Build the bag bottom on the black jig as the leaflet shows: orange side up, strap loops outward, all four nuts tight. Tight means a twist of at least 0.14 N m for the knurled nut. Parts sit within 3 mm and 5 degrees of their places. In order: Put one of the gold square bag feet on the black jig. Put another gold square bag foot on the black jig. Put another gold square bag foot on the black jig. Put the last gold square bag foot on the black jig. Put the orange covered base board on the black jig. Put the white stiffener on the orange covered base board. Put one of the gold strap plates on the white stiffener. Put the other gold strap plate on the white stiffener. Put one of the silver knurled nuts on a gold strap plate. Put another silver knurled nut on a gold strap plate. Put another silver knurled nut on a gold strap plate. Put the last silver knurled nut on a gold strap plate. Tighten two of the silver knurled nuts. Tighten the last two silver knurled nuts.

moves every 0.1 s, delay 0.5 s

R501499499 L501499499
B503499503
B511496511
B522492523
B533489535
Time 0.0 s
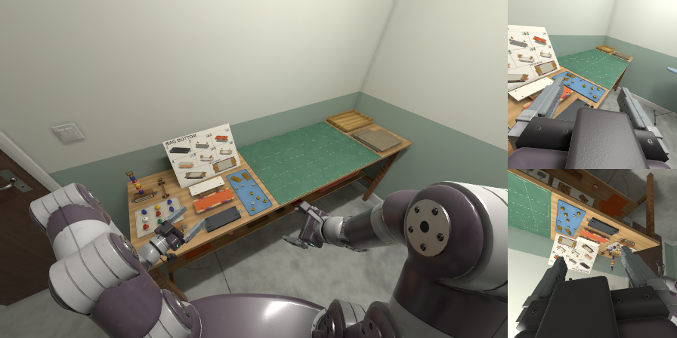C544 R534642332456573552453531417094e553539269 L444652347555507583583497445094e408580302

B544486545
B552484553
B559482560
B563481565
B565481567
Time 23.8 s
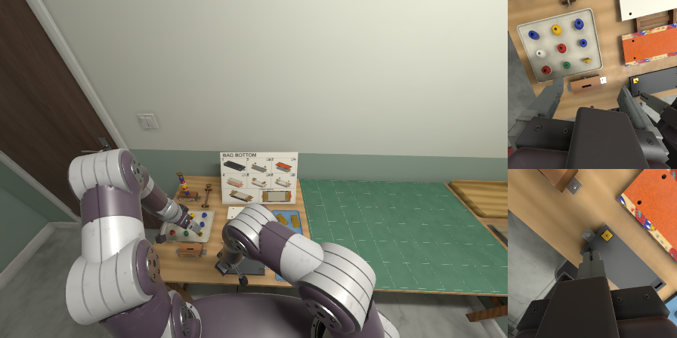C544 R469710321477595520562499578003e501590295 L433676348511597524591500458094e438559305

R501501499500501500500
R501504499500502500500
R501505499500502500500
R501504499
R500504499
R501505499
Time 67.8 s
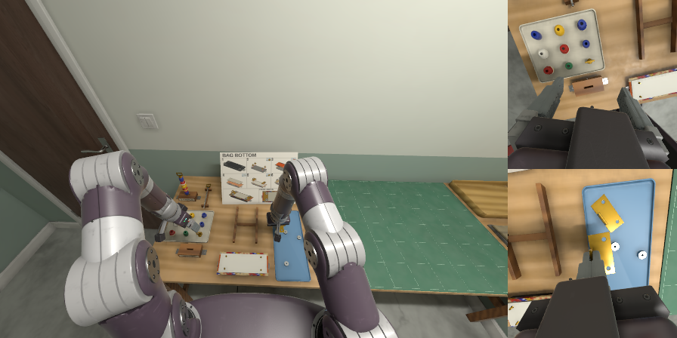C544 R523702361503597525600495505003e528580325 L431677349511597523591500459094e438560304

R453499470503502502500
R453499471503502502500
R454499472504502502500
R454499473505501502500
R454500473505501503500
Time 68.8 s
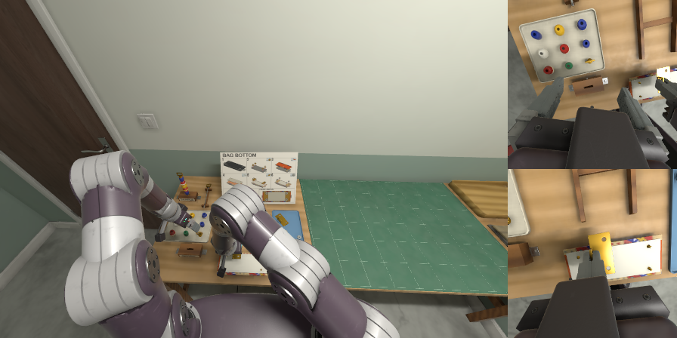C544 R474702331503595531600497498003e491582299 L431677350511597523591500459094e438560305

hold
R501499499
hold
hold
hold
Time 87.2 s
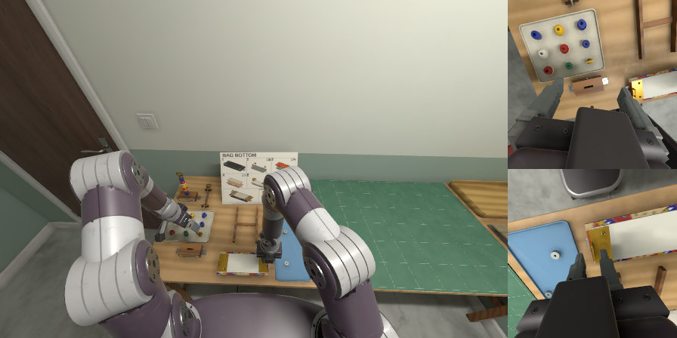C544 R516704327501600501400500508027e521577317 L431677350511597523591499459094e438560305

R514499519502518498500
R514499519502518498500
R513499519503518499500
R513499519503518500500
R513499519502518501500
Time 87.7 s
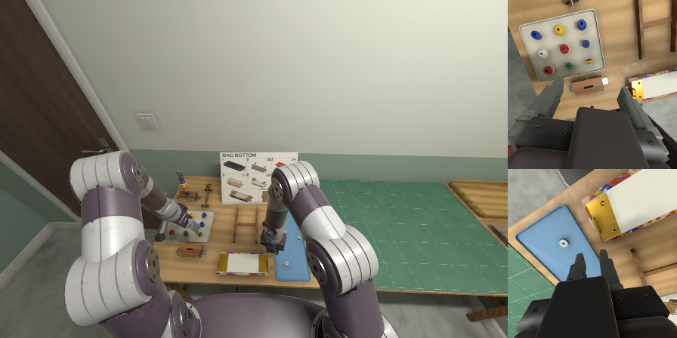C544 R523702336506600502408505538027e526577319 L431677350511597523591500459094e438560305

R513499519501518501500
R513499519501518502500
R513499519501518502500
R513500519501518503500
R512501518501518503500
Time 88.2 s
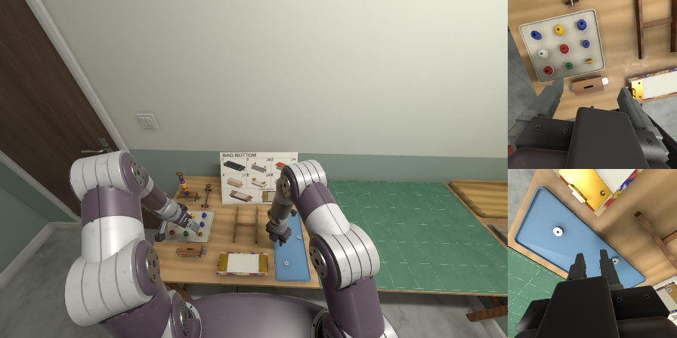C544 R530703346509600503426505567027e532579323 L431677349511597523591500459094e438560305

R511502516501518503500
R510504514500517503500
R508508512500514503500
R506511510500509502500
R505514506500505502500
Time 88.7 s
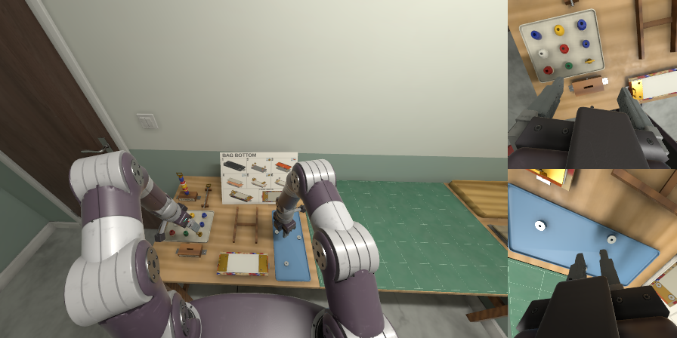C544 R536703357505600501451501587027e539582327 L431677349511597523591500459094e438560305

R503516503
R502512501
hold
hold
hold
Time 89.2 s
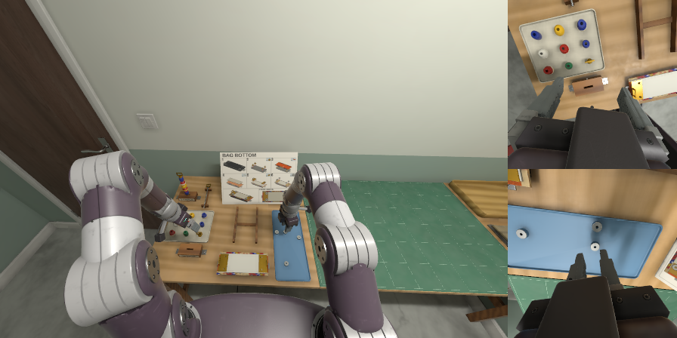C544 R540707364500600500474500596027e544589330 L431677349511597523591500459094e437560304

R500504499
R499510499
R499515499
R499516499501499499500
R500514499
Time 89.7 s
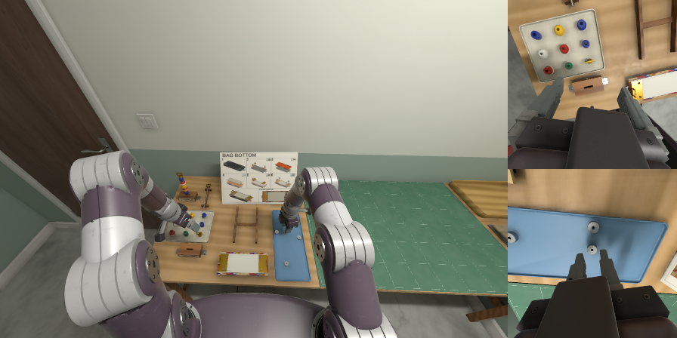C544 R541711364499600500475500597027e544592331 L431677349511597523591500459094e437560305

R500510499
R501505499
hold
hold
R500499499
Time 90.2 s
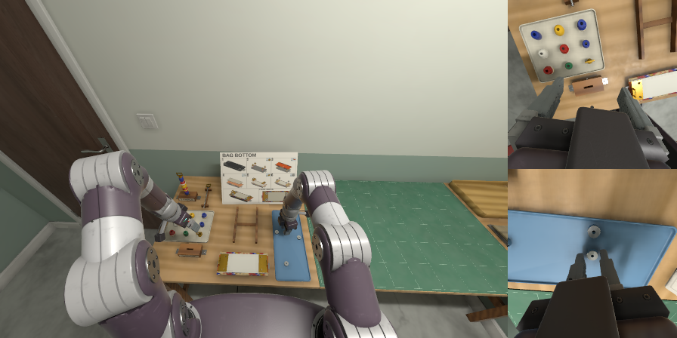C544 R540718364500600500474500596027e543598332 L431677349511597523591500459094e437560304

hold
hold
R500499499500500500473
hold
hold
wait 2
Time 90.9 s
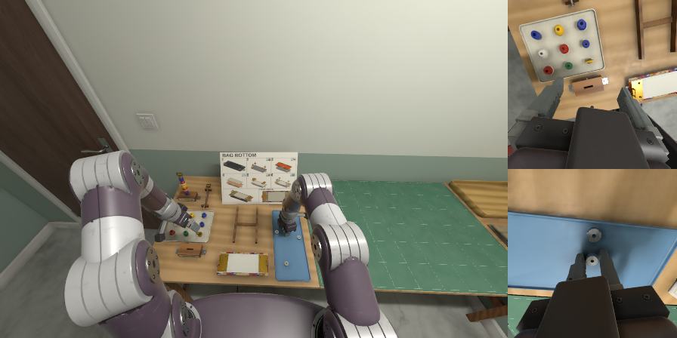C544 R540720364500600501474499596027e543600333 L431677349511597523591500459094e438560305

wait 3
R501495499
R501487499
R498476497
R494464495
R484464489
R469476480499501500500
R458490473
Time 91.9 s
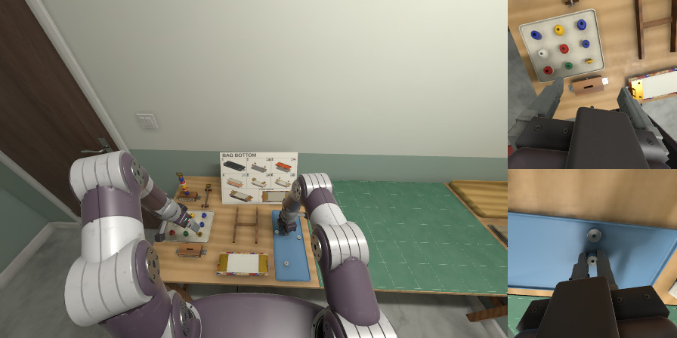C544 R540719364500600501474499596018e543598332 L431677349511597523591500459094e437560304

R454497471
R453500470
R453500470
R454500470499501501500
R454500470
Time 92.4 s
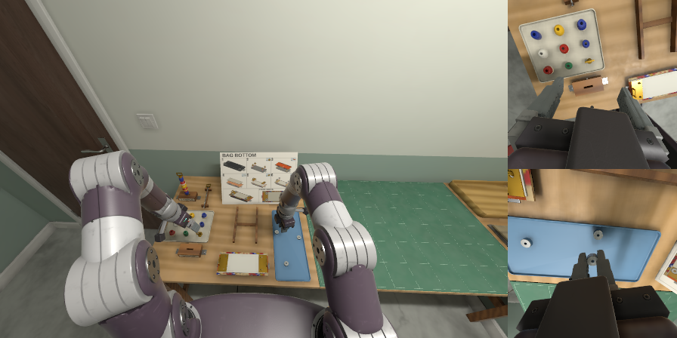C544 R531705359501600501475499597018e535584326 L431676349511597523591500459094e437560305

R454500470
R453500470
R453501471500501501500
R453501470
R455500471
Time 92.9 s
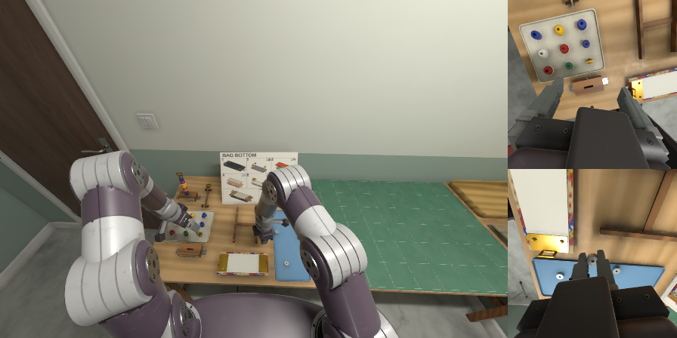C544 R507705344501600500476500597018e517582318 L431677349511597523591500459094e438560305

R457500472
R464500477
R473500483499501501500
R484500490
R494500495
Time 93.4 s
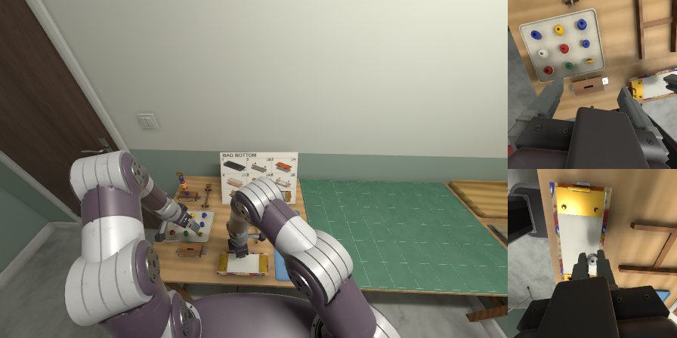C544 R483705328501600500477500597018e500584307 L431677350511597523591500459094e438560305

hold
hold
R503505498501499500500
R505511498
R504512498
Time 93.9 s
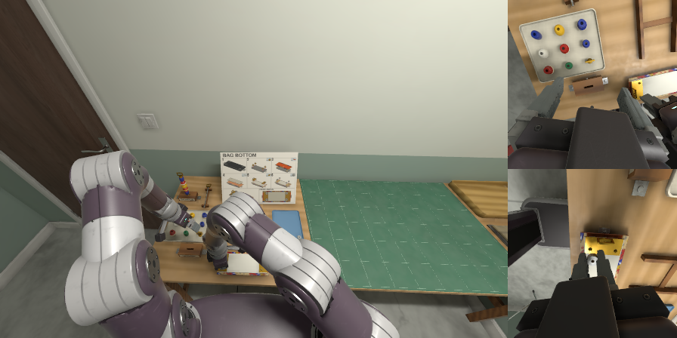C544 R468706320500600500477501597018e493586301 L432677350511597523591500459094e438560305

R502510499
R501507499
R501505499
R501504499
R501504499500504500500
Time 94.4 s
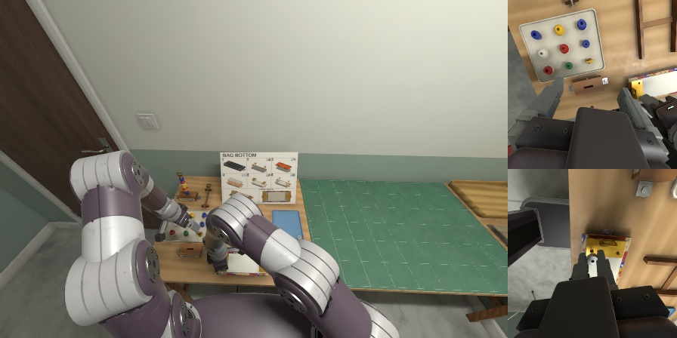C544 R469709319500600500477500597018e493588301 L431677350511597523591500459094e438560305

R501502499500522500500
R501500499501542500500
R501499499501553500500
R501499499500555500500
R500499499500555500500
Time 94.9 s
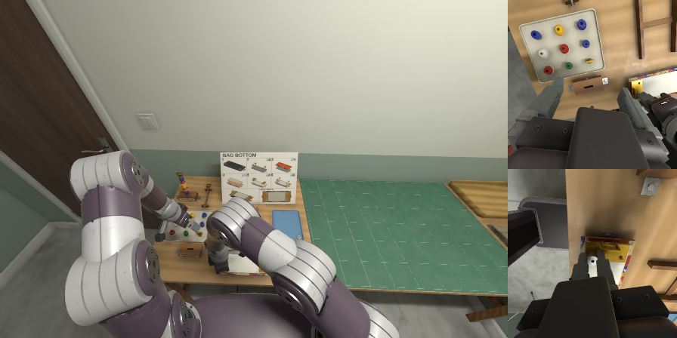C544 R469712319500600500477500597018e492591302 L431677350511597523591500459094e438560305

R500499498500555500500
R500499498500556501500
R500499498500552501500
R500499498500533500500
R500499498500513500500
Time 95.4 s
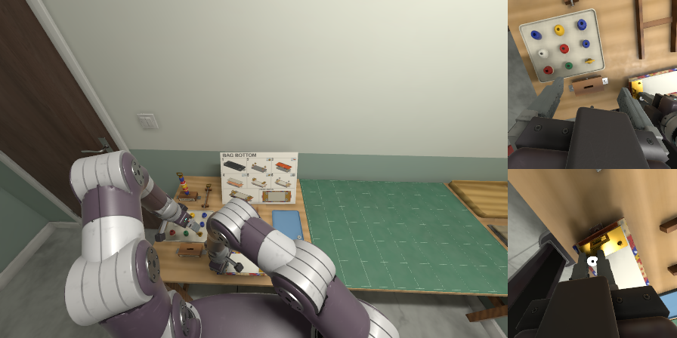C544 R469713319500600500554500584018e492591301 L431677350511597523591499459094e438560305

hold
hold
R501499499500500500500
hold
hold
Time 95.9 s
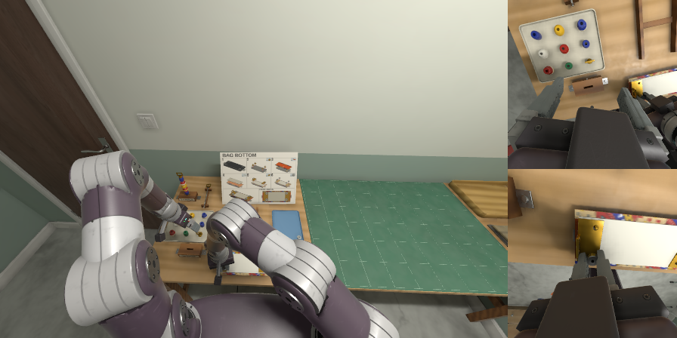C544 R469713319501600501598499521018e492591301 L431677349511597523591500459094e438560305

hold
R501499499500500500510
R501499499500500500509
hold
hold
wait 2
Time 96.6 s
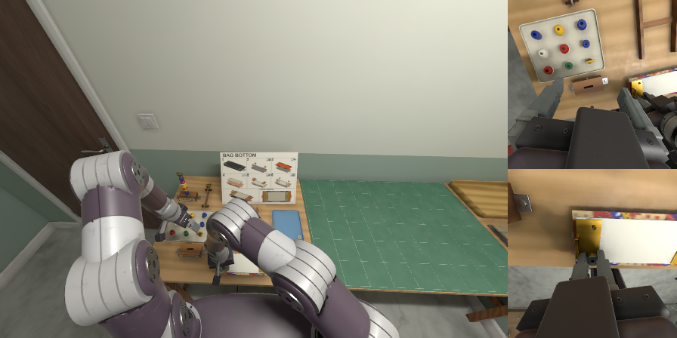C544 R469713319501600501598499520019e492592301 L431677350511597523591499459094e438560305

hold
R500493499500499501500
R501485498
R506478499500497500500
R512475500500494500500
R520480501500489500500
R526490502499485500500
R529497502499482500500
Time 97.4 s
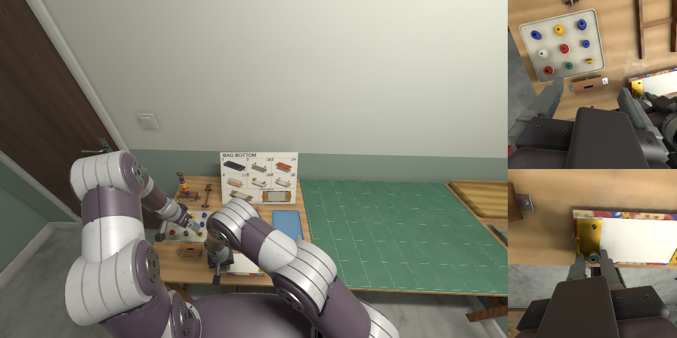C544 R469710319500600501598500520027e493589301 L432677350511597523591499459094e438560305

R531500502500481500500
R531500502500481500500
R531499502500482500500
R531499502500482500500
R531499502500481500500
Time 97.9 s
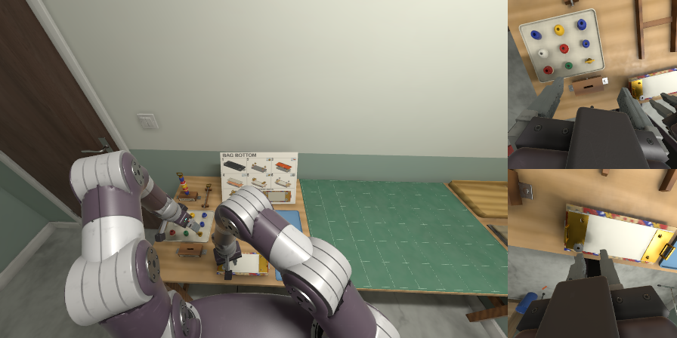C544 R479702320499600500591501541027e499580303 L431677350511597523591499459094e438560305

R531500502500481499500
R531500502500481499500
R531500502500482500500
R531499502500482500500
R531499502500481500500
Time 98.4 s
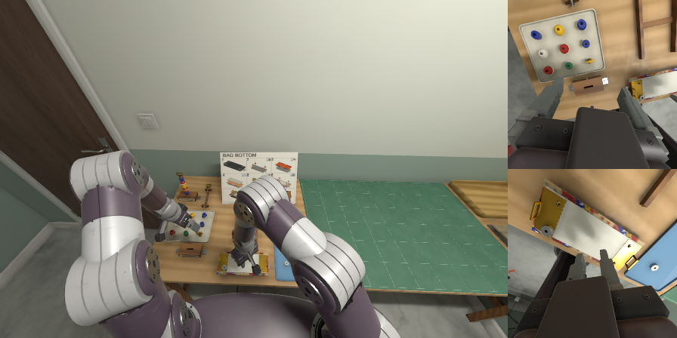C544 R495703322499600500572501569027e508578308 L431677350511597523591499459094e438560305

R531500502500481500500
R531500502501481500500
R531500501500481500500e525501503 Le500500501
R531500502500481500500
R531500502500482501500
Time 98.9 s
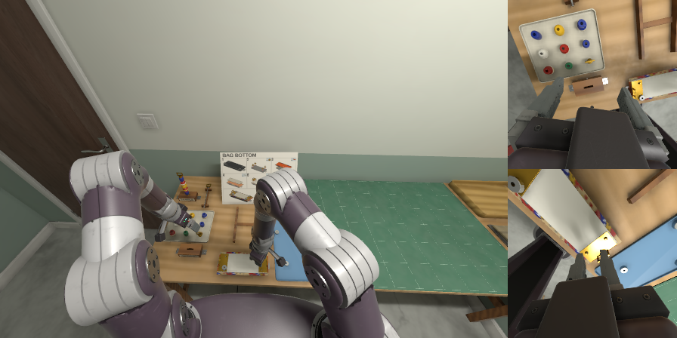C544 R511703324499600500545501589027e518576312 L431677350511597523591499459094e438560305

R529502502500482501500
R526505502500482501500
R521510501500485501500
R516513501500490501500
R510516500
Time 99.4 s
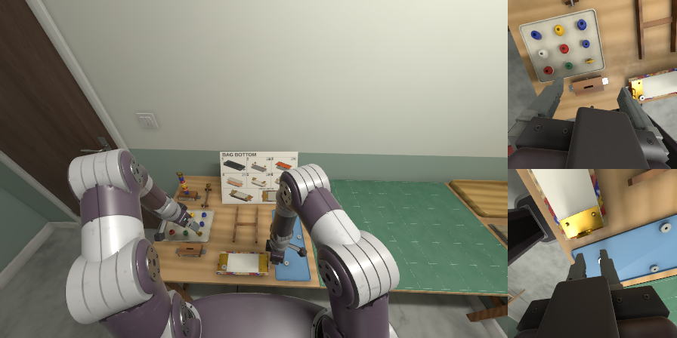C544 R527702326500600500513500599027e531575315 L431676350511597523591500459094e438559305

R506516499
R503511498
hold
R500500499
hold
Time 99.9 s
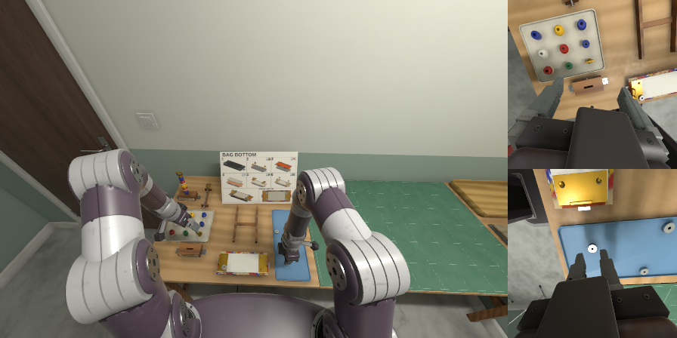C544 R537708327499600499491501600027e539581316 L431676350511597523591500459094e437559305

hold
hold
R501505499
R500510499501499499500
R500514499
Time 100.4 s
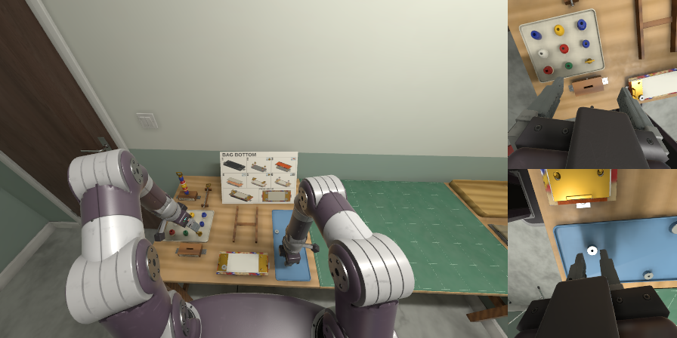C544 R537711327499600499491501600027e540584315 L431676350511597523591500459094e437559305

R500515499
R501514499
R501510498
hold
hold
R500500499
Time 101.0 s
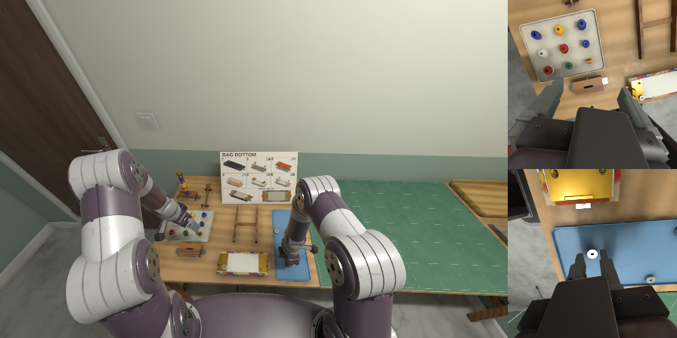C544 R537715327500600500490500600027e539589318 L431676350511597523591500459094e438559305

R500500499
hold
R501499500500500500473
hold
R500499499
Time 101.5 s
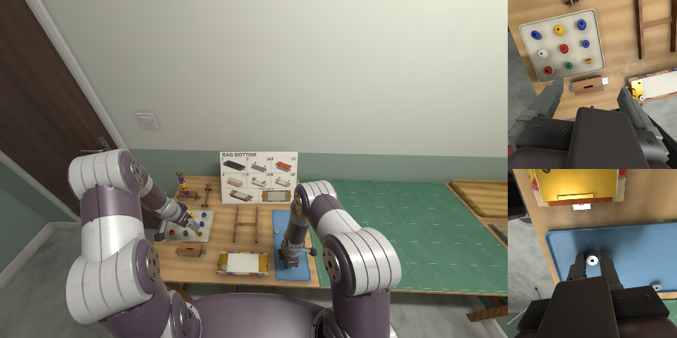C544 R537719327500600500491500600027e539592318 L431676350511597523591500459094e437559305

hold
hold
hold
hold
hold
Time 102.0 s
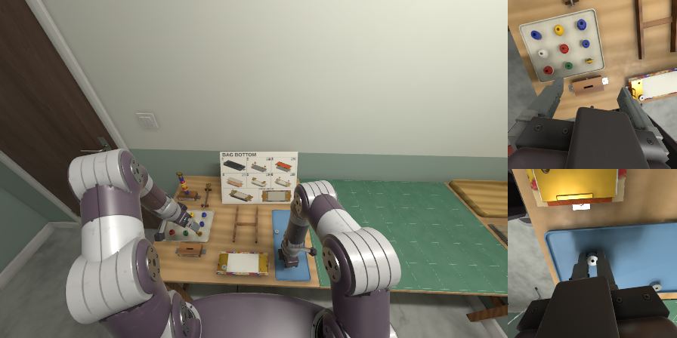C544 R537719327500600500491500600018e539592318 L431676350511597523591500459094e437559305

R501498499
R501492499
R500483499
R496471500
R492464499500499500500e492465502 Le500500499
R485470499500493500500e486471504 Le500501499
R478483500499486500500
R471493502499483500500
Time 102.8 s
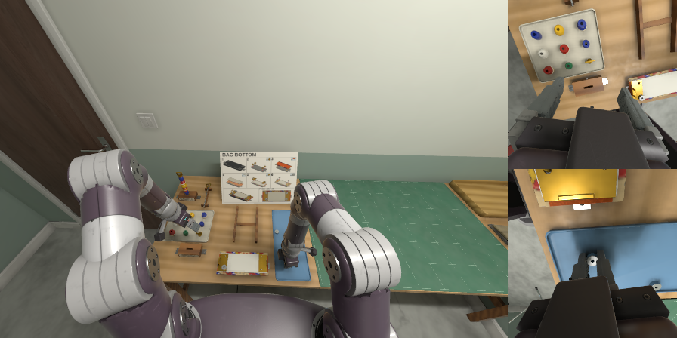C544 R537717327500600500491500600018e539589318 L431676349511597523591500459094e437559305

R467497504500482500500
R466499504501482500500
R465499503501482500500
R465500502500482500500
R465500502500481500500
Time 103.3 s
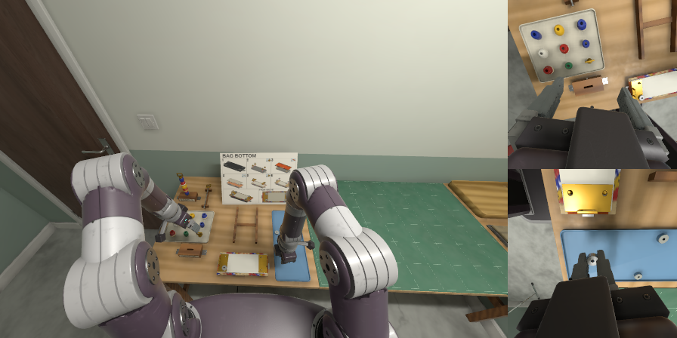C544 R530706327500600500478500597018e531579318 L431678350511597523591500459094e438561305

R465500502500481501500
R465500502500482501500
R465500502500482501500
R465500502500482501500
R466500502500482501500
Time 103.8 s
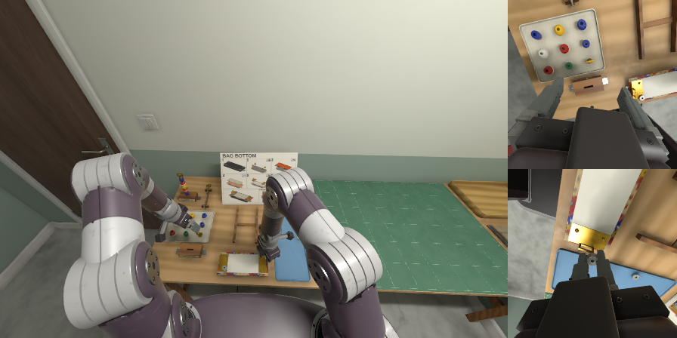C544 R512706329501600500447501585018e518580314 L431677350511597523591500459094e438561305

R466500502500482501500
R466500502500482501500
R465500502500482501500
R467500502500483501500
R470500502500484501500
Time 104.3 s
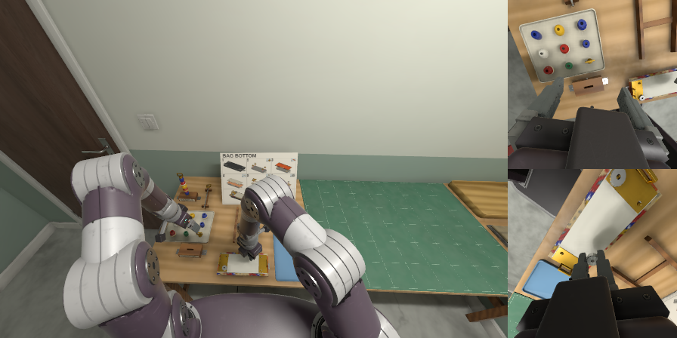C544 R493706330501600500422501563018e507583310 L431677350511597523591500459094e438561305

R478500501500488501500
R486499500500492500500
R493499500
hold
R501499499501500501500
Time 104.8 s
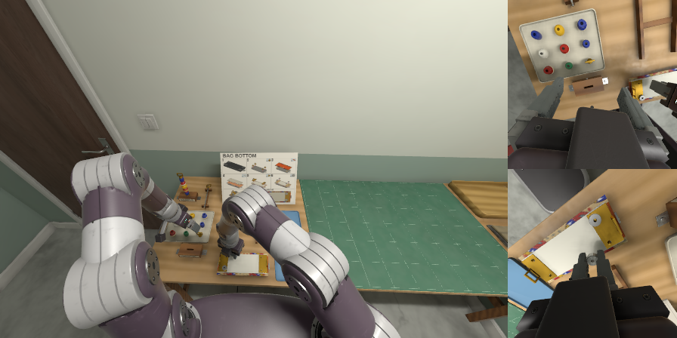C544 R475707331500600500406500535018e499589307 L431677350511597523591500459094e438561305

hold
hold
R502505500
R503511502499499500500
R502513502
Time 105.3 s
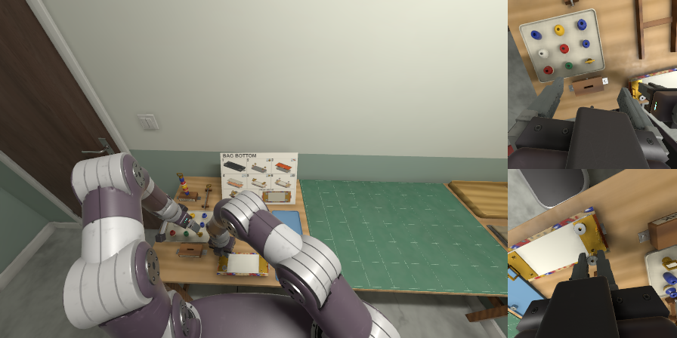C544 R469707331500600500403500526018e497590306 L431677350511597523591500459094e438561305

R501510500500500500500
R501507499
R501504499
R501503499
R501503499500504500500
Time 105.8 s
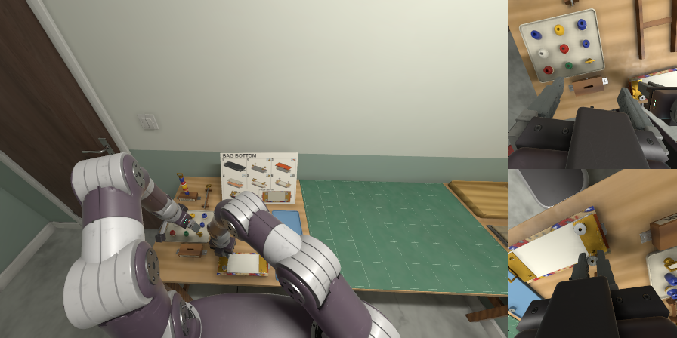C544 R470710332500600499403500525018e497593307 L431677350511597523591500459094e438561305

R501502499500522500500
R501501499501542500500
R501500499501553500500
R501500499500555499500
R501500499500556499500
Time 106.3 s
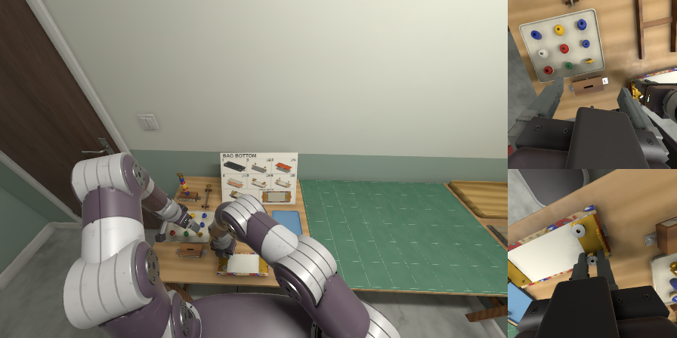C544 R470713332500600500403500525018e496596308 L431677350511597523591500459094e438561305

R501500499500556500500
R501500499501556500500
R501500499500551500500
R501500499500532500500
R501500499500513500500
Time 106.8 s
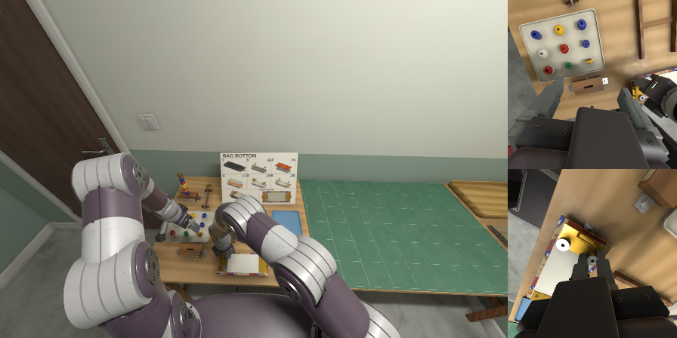C544 R470714332500600500451500587018e496596308 L431677350511597523591500459094e438561305

hold
hold
R501500499500499500510
R501500499500499500509
hold
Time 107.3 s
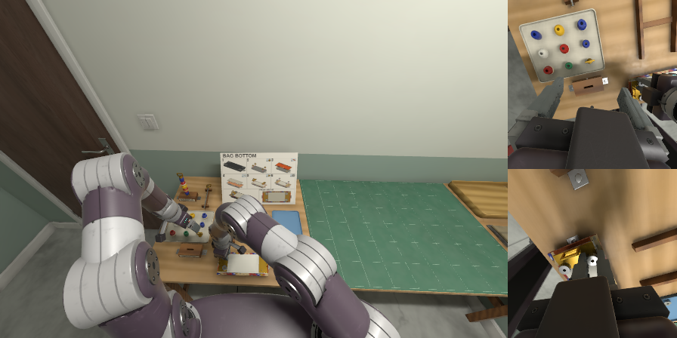C544 R470714332500600500528500596018e496596308 L431677350511597523591500459094e438561305

R500499499
hold
hold
R501498499
R501491499
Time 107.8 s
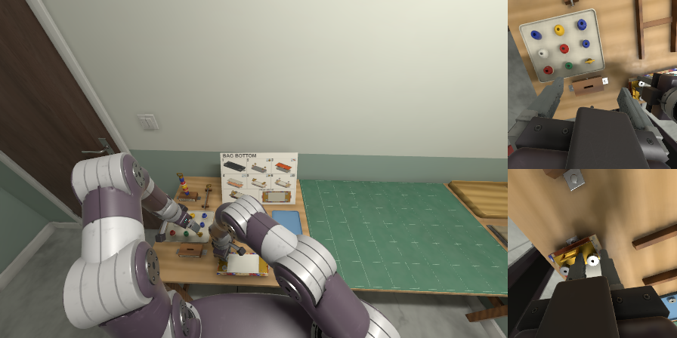C544 R470714332500600500529500596027e496596308 L431677350511597523591499459094e438561305

R503483500
R512476502
R523473505500499500500
R537481509500497500500
R547492512500496500500
R552499513499496499500
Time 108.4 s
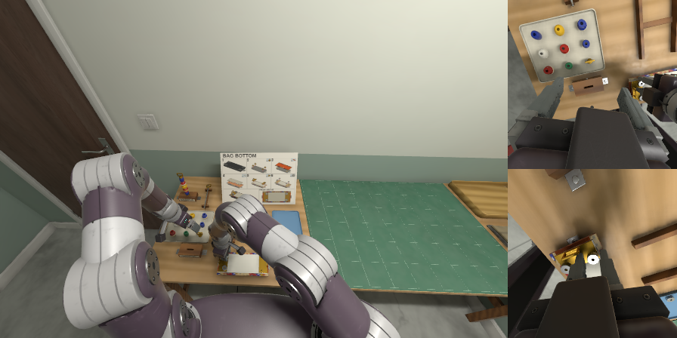C544 R470711332500600500528500596027e497593307 L431678350511597523591499459094e438561305

R553500514499496499500
R553500514500496499500
R553499514501496500500
R553499513500496500500
R553500513500496499500
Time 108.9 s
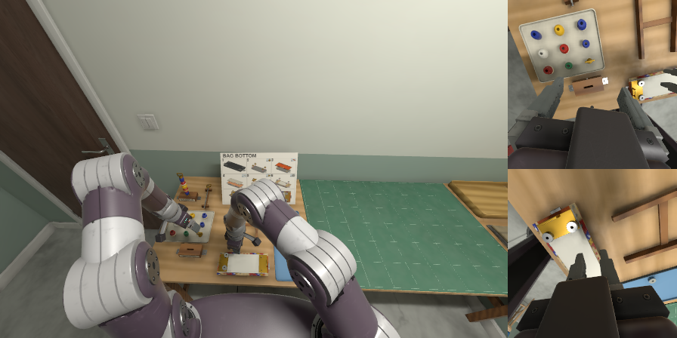C544 R489703338499600500524500597027e509584312 L431677350511597523591499459094e438561305

R553500514500496499500
R553500514500496499500
R553499514500497499500
R553499514501497499500
R553500514501496499500
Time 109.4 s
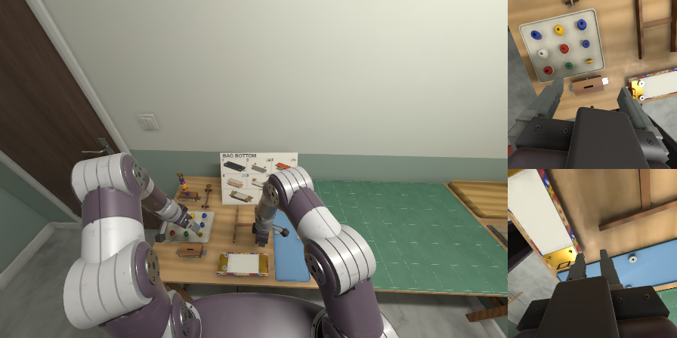C544 R516703346499600499517501599027e526582320 L431677349511597523591499459094e438561305

R550502514500496499500
R542508511500497499500
R531513508501497500500
R518516504
R509516502
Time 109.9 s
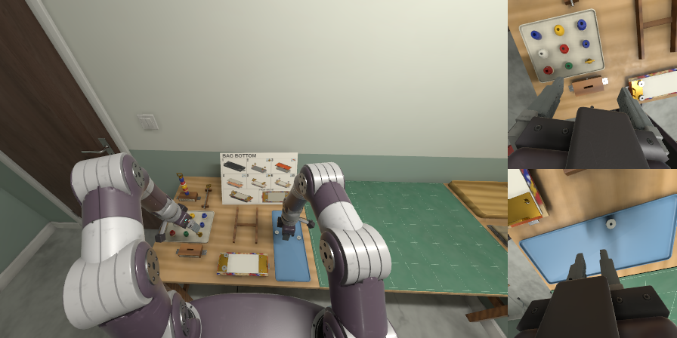C544 R543703353500600500510500599027e545582324 L431677349511597523591499459094e438561304

R503510500500500499500
R501503500
hold
hold
R500505499
